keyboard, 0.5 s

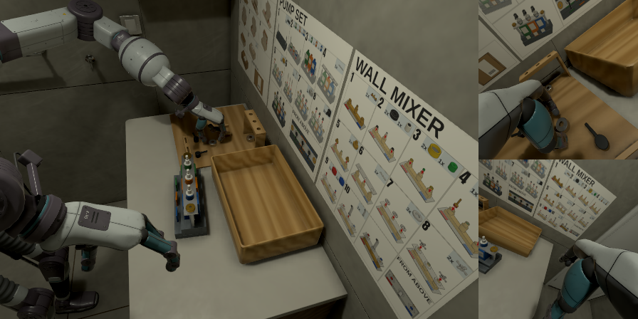R -183 501 264, 1 100 0, 99 -1 12, 119, tips 21 -14 152, 30 130 154, 6 130 154. L -92 788 953, 0 100 0, -99 0 -16, 26, tips 21 -25 153, 22 -90 155, 8 -55 93. Camera 1711, 2 69 72, 100 -2 0

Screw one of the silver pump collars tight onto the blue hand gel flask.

L> f10 s1 l1 x1
